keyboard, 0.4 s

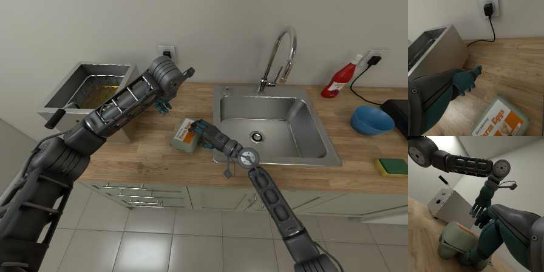R -28 532 368, -62 63 47, -50 -78 39, 67, tips 15 6 125, 21 88 126, 4 88 125, -12 89 122. L -118 477 446, 25 96 -12, 71 -26 -65, 0, tips 64 -95 80, 23 -80 105, 5 -84 112, -13 -78 106. Base. Head 15 55. Camera 666, 0 82 57, 100 0 0

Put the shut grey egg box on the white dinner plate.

R> d1 f1 w1 L> d21 f56 w2 k3 q12 l2
